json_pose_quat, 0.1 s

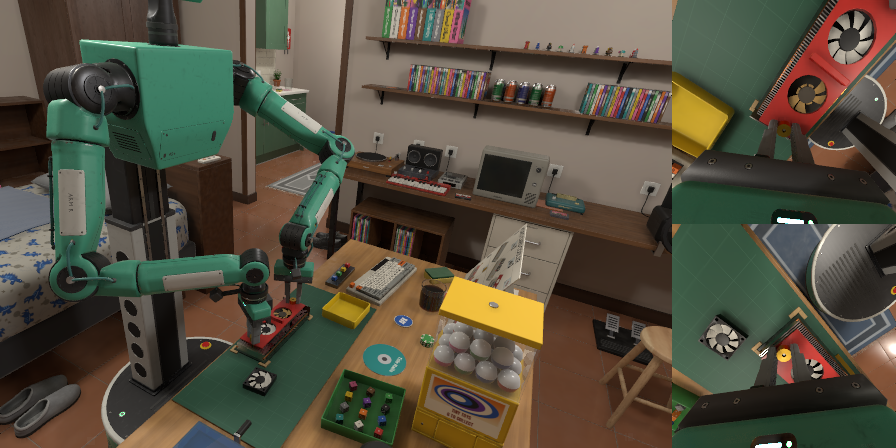R 457 -152 66, -1 -1 -100, -85 52 0, 20. L 457 39 68, 1 0 -100, -91 -41 -1, 20. Camera 963 -807 773, -38 83 -41, 89 45 8
{"right": {"position": [0.457, -0.152, 0.066], "rotation": [0.006, 0.487, -0.873, 0.001], "gripper": 0.020}, "left": {"position": [0.457, 0.039, 0.068], "rotation": [0.002, -0.841, 0.542, -0.004], "gripper": 0.020}}

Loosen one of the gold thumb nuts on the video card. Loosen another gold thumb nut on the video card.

{"right": {"rotation": [0.006, 0.488, -0.873, 0.001], "gripper": 0.000}, "left": {"rotation": [0.002, -0.841, 0.541, -0.003], "gripper": 0.000}}
